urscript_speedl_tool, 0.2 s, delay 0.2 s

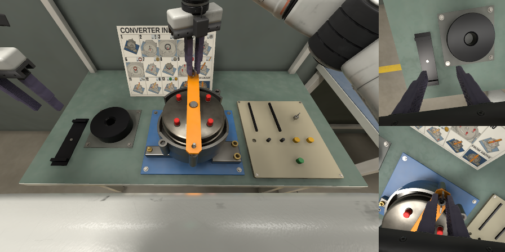R 13 294 412, 0 100 0, 92 0 40, 17. L -438 327 284, 0 100 0, 100 0 -1, 60. Base. Head 0 57. Camera 519, 0 84 54, 100 0 0

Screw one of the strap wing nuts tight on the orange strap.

speedl(in_tool([-0.001, 0.000, -0.004, 0.01, -0.03, 1.14]), a=5) # right
rq_move(237) # right
speedl(in_tool([0.000, 0.000, 0.000, 0.00, 0.00, 0.00]), a=5) # left
rq_move(136) # left
set_base([0.000, 0.000, 0.00])
set_head([0.00, 0.00])
